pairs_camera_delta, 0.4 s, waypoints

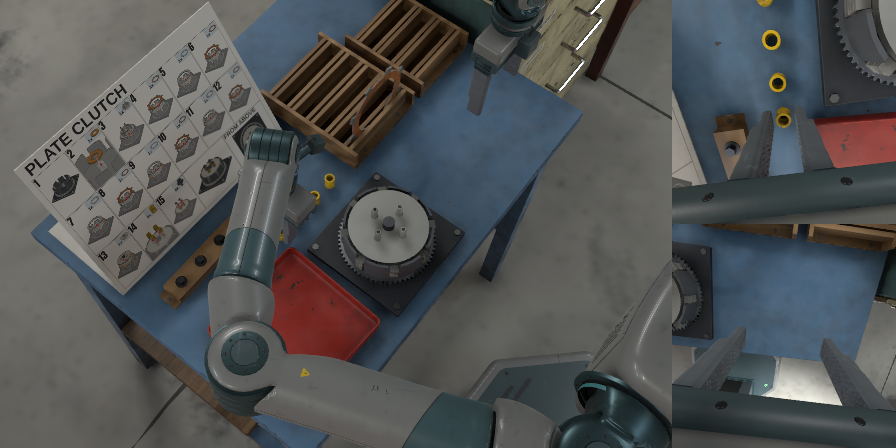R 263 -229 1411, 0 44 90, 64 -69 34, 95. L -95 10 1481, -1 44 90, 78 56 -27, 27. Camera 2140, 0 -44 -90

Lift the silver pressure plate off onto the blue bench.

R: position x=-77 y=+87 z=-19 rotation rx=-0.1 ry=+6.2 rz=+12.1 grip=-69 | L: position x=-6 y=+15 z=-70 rotation rx=-0.1 ry=+7.7 rz=+15.7
